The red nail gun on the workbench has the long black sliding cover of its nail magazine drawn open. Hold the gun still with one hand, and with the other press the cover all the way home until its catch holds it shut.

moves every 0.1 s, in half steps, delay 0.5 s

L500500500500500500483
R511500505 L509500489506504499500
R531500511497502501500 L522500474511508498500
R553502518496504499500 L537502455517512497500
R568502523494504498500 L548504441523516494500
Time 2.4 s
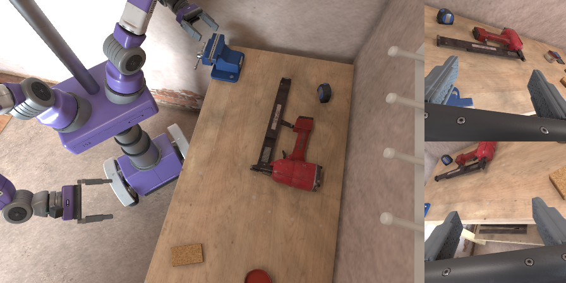C566 R411707294588545517503530405094e328625324 L483708454570525433441469426094e454630454

R578502527493506500500 L556502434529520493500
R584502529491506499500 L559502431530522494500
R587502531491506499500 L559502431530522494500
R587502531491506499500 L559502431529522493500
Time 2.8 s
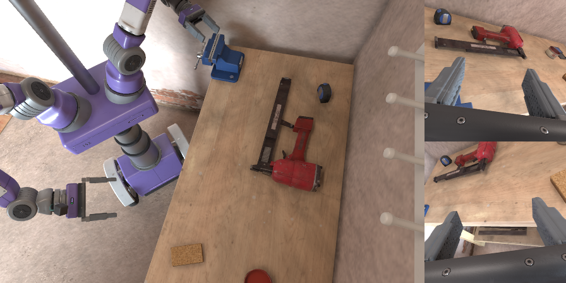C566 R415707296588545515502529404094e329625324 L487708450568528432437473427077e453629452

R587500531491506499500 L559502431529520493500
R586500530492506497500 L559502431530520494500
R587500528492508497500 L559502431530520494500
R587502528493508500500 L560502434529522493500
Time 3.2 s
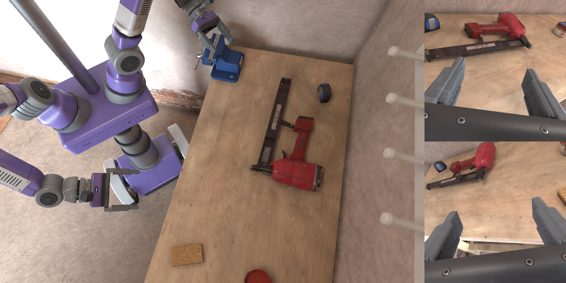C566 R435707303589545509498523403094e338627322 L500709433557541429424494435077e449621441

R588502529491508499500 L558504437529522493500
R587502531491508499500 L557504439530520494500
R586502530491508499500 L554504440530520494500
R585502527491508499500 L551504440529522493500
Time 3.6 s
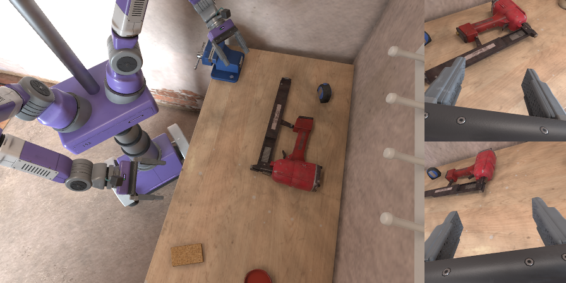C566 R454708309590544502494517402094e350629322 L513710418548554431415511449077e447618436

R587502528491506499500 L553506441529522493500
R588504529492506497500e584514572 L556506441529520493500
R587504528492506497500e588518589 L561506437529520493500
R587504531492506497500e583526593 L565508430526520493500
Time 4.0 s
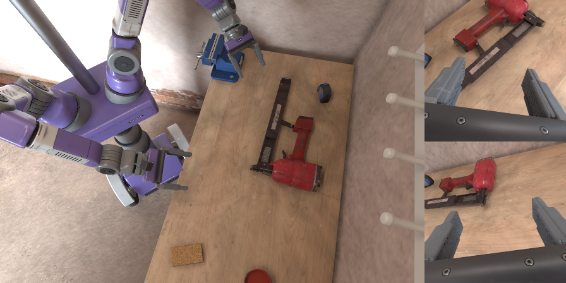C566 R473708316590544495489511401094e368629329 L526711405541567438409525467077e449619433

R586506530494506498500e577536591 L569510428528520494500
R587508528493508500500e571546592 L567512427529520493500
R587508528491508499500e566558589 L565512430529520493500
R586508530492506497500e560568580 L562512435529520493500
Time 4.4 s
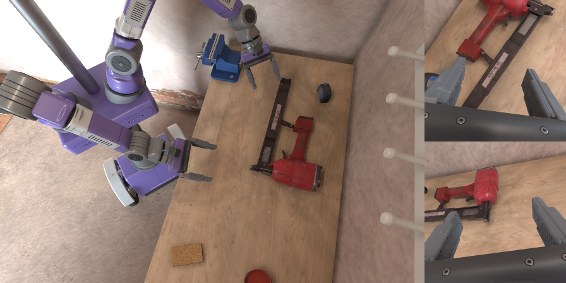C566 R492709322590543489485505401094e387633344 L538712391535577447407535489077e457622428

R579508526494506498500e548570565 L558512440529520493500
R569506522494506498500e539568550 L555510445526518493500
R554506516494506498500e530560531 L546508456520514494500
R540504512e520546518 L534506467515512495500
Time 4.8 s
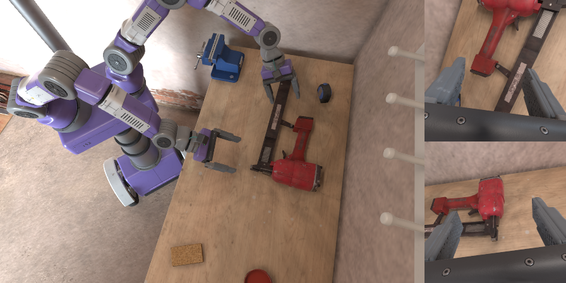C566 R511711329589541482481500402094e402643363 L553714376532586459409539511077e469631416

R523502505498502499500 L519502482509506497500
R509500501 L505500492504502498500
hold
hold
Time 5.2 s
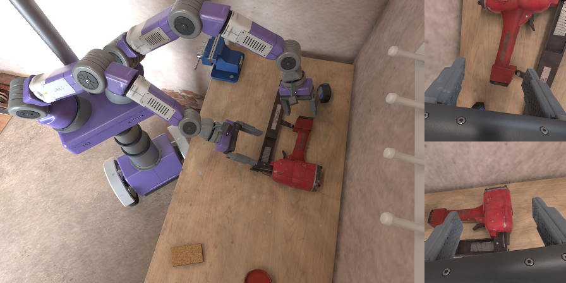C566 R526713335589540477477495403094e411657373 L564717364531591472413539531077e477644402

L502500501
hold
R500500500
R500506500e500508500 L500508500e499508504
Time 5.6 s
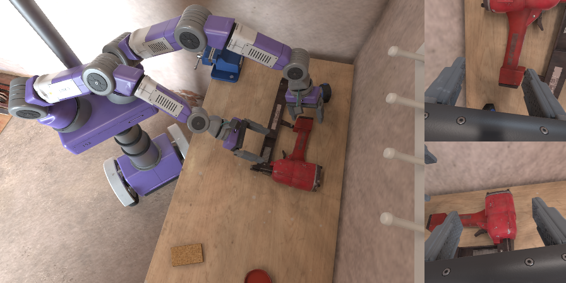C566 R529713336589539476476494403094e412661374 L567717361531592475415538535077e479647398

R500520500e500522500 L500520500e499522504
R500536500e500536500 L500536500e499536502
R500546500e502544501 L500546500e500542500
R500554500e502550504 L500554500e501544498
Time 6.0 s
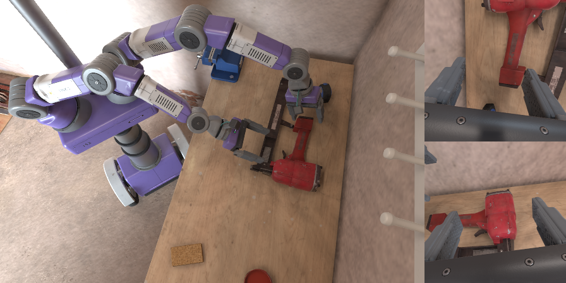C566 R529713336589539476476494403094e412661374 L567717361531592475415539535077e479647399

R500550500e502548504 L500548500e500542500
R500542500e500542500 L500542500e500540500
R500538500e500540500 L500538500e500540500
R500540500e500540500 L500540500e500540500
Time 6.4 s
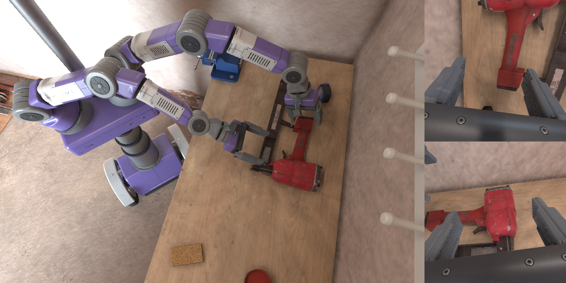C566 R529720336589539476476494403094e412668374 L567724361531592475415539535077e479654399

R502540501e500540500 L500540500e500540500
R500538500e500538500 L500538500e500538500
R498538499e498536499 L500536500e499538502
R500538500e500538500 L498538499e500538500
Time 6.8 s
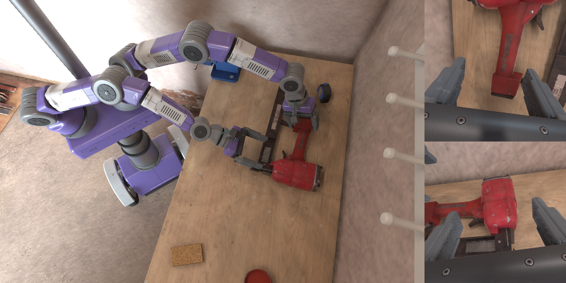C566 R529730335589539476476494403094e413677375 L567734362531592475415539535077e479663399

R500538500e500540500 L500538500e500538500
R500536500e500536500 L500536500e500538500
R500528500e497532498 L500528500e497536501
R500516500e498520496 L500516500e497524501
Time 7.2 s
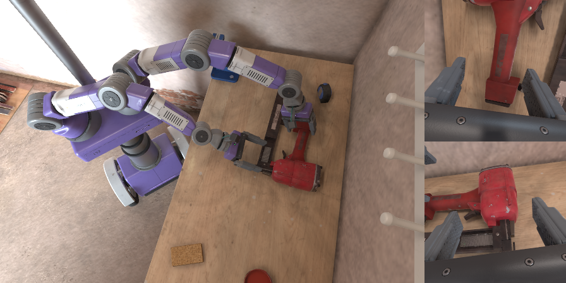C566 R529739336589539476476494403094e413686375 L567743361531592475415539535077e479672399

hold
hold
L500500500
R500502500
